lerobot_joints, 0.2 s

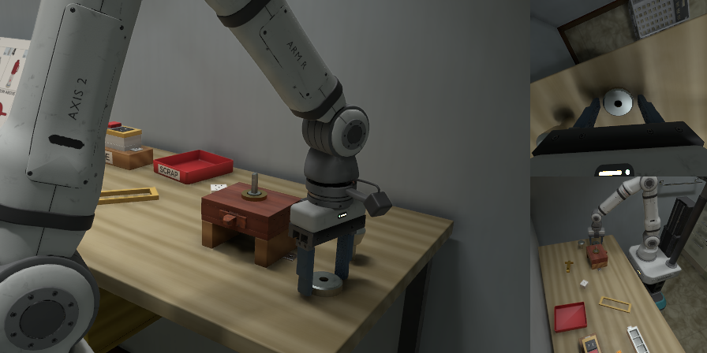R joints 24 11 127 0 42 -99, 416 -160 17, 0 0 -100, -96 27 0, 68. Torso joints 385. Camera -210 -453 393, 80 51 -31, 55 -83 4
{"j1.pos": 24.1, "j2.pos": 11.1, "j3.pos": 127.1, "j4.pos": -0.2, "j5.pos": 41.6, "j6.pos": -98.5, "grip.pos": 62, "t1.pos": 385.4}

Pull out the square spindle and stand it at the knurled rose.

{"j1.pos": 24.1, "j2.pos": 10.7, "j3.pos": 126.9, "j4.pos": -0.2, "j5.pos": 42.2, "j6.pos": -98.6, "grip.pos": 62, "t1.pos": 385.6}
